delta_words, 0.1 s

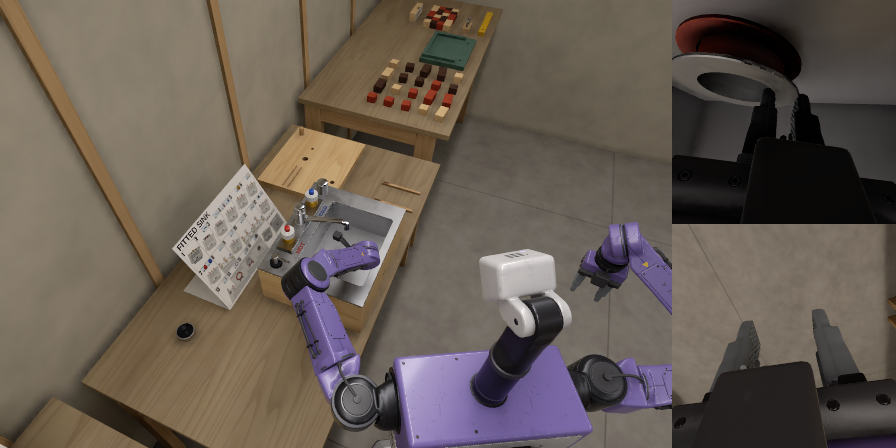R 661 995 628, 0 100 0, -85 0 52, 50. L 4 1221 899, -42 76 50, -77 0 -64, 17. Base. Camera 1323, 0 76 65, 100 0 0

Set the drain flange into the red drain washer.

R right 0 L down 7 tipaway 0 close 17 B500500500
